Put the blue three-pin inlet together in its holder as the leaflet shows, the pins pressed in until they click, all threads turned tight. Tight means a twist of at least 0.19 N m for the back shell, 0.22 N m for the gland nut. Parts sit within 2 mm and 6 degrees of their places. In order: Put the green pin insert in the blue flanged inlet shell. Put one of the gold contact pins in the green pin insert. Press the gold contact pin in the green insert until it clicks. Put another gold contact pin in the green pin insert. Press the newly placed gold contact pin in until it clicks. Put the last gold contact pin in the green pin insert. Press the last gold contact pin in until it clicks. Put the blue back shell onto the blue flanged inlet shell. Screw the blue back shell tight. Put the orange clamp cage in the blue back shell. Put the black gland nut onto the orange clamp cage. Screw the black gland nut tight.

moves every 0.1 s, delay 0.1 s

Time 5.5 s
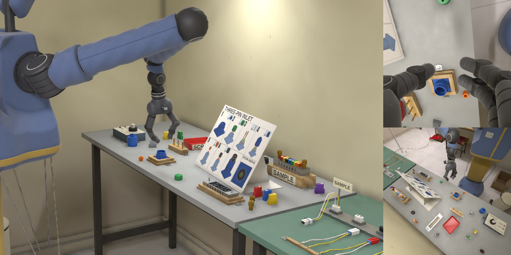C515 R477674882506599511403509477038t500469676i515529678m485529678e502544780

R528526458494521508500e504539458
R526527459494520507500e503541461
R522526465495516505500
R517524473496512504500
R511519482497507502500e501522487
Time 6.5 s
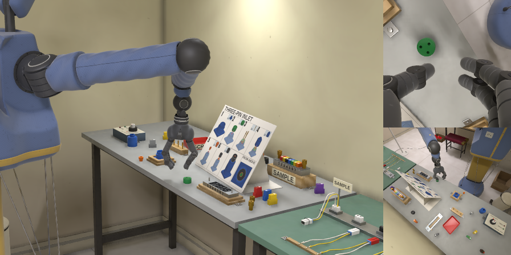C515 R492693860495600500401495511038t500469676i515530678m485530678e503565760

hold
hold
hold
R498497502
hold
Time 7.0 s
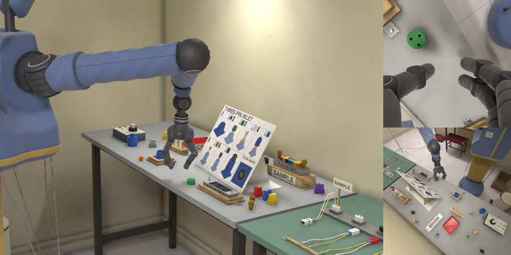C515 R492693860495600501401495511038t500469676i515530678m485530678e503565760

hold
R498499500
hold
R499498499
R506498493
R514498486500499500500
R522499479500498500500
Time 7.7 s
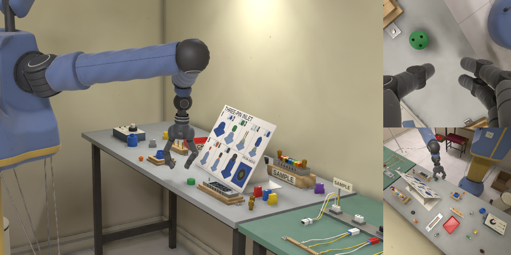C515 R495692857495600501401495511038t500469676i515530678m485530678e502566757

R526499476500498500500e491506474
R523502479500498500500e493506481
R517506485
R508511492e500514494
R503514497e501517495
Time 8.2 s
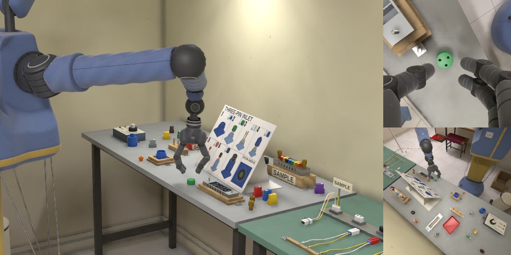C515 R505696848495600501400495508038t500469676i515530678m485530678e499570748

R499514500e502516499
R499514500
R498512500
R498511500
R499506500
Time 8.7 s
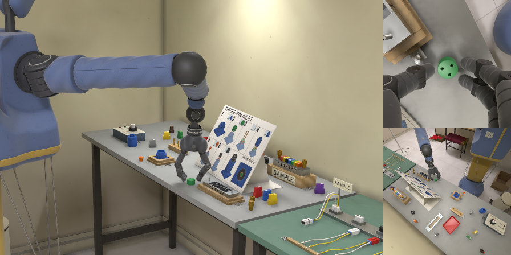C515 R505703848495600500400495508038t500469676i515530678m485530678e500574749

hold
hold
hold
Rt500505500i500496500m500496500
hold
Rt500505500i500496500m500496500
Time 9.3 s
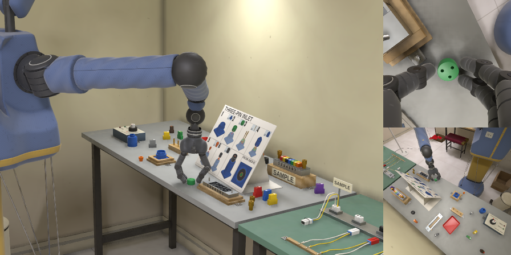C515 R506704848495600500400495508032t500473676i515527678m485527678e500575749

Rt500505500i500496500m500496500
Rt500504500i500496500m500496500
Rt500499500i500496500m500496500
Rt500505498i500497499m500496499
Rt500518493i500488496m500488496
R498498500t500530487i500480492m500480492
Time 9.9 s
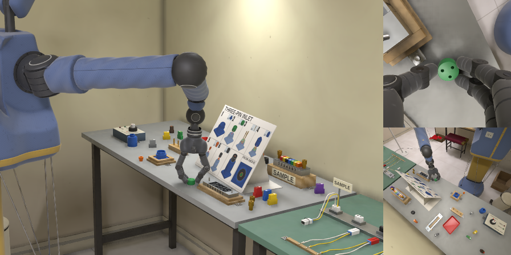C515 R506704848495600500400495508025t500476676i515523678m485523678e500575749

R498495501t500531485i500477491m500477490
R497485505i500476491m500475490
R494475511
R488467523500504500500e504485515
R482466536501509500500e507483526
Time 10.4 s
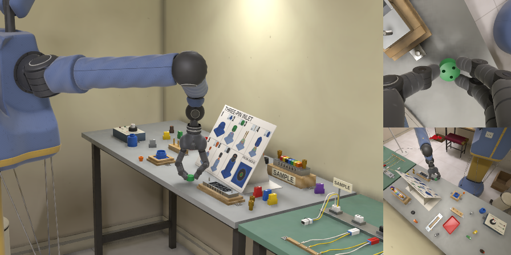C515 R504697851495600501400495509021t500479675i515522677m485523678e501571751

R478474546502517500500e509486533
R475485552502524501500e511492538
R473492554503528502500e511496540
R473494556504530502500e510498541
R473495555504530502500e509500541
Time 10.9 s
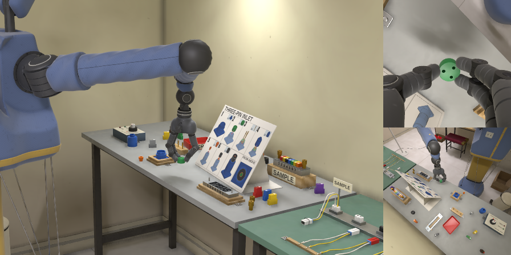C515 R493688876495600506411493545021t500479675i515522677m485523678e506566773

R474495555504530503500e508503541
R474496555504530504500e507504541
R474496555504530504500e505503543
R474496553504529504500e504505540
R475497550504527504500e503507537
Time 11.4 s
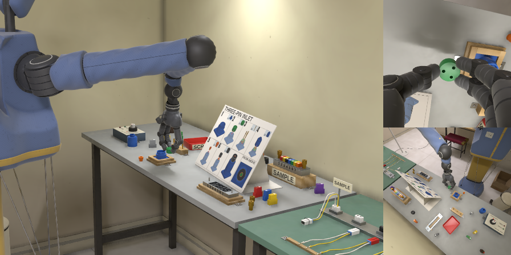C515 R481687902495599513442487581021t500479675i515522677m485523678e509565793

R479498543504523504500e502509531
R483501534503518503500e501509527
R488504523502512502500e501509518
R492506514502507501500e501507509
R496504507e501506502
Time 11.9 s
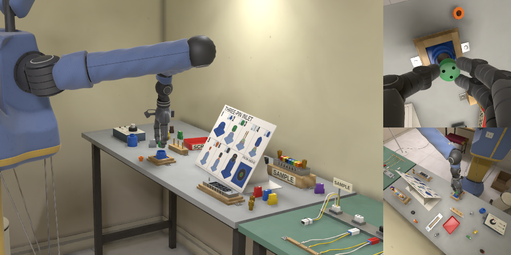C515 R471688923495598519478481596021t500479675i515522677m485523678e510569811

Re501504498
hold
hold
hold
R499501493502500499500
